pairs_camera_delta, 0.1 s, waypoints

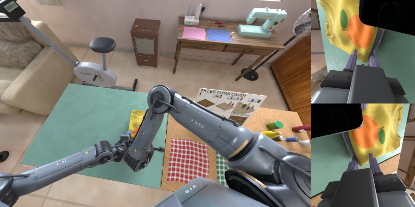R -53 231 720, -2 -8 100, 7 -99 -8, 36. L -179 225 723, 3 -8 100, -5 100 8, 36. Camera 1640, 0 -43 -90

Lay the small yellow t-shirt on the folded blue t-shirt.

R: position x=-1 y=-1 z=-17 rotation rx=-0.6 ry=+0.0 rz=+0.1 | L: position x=+0 y=-1 z=-17 rotation rx=+0.1 ry=-0.2 rz=-0.4
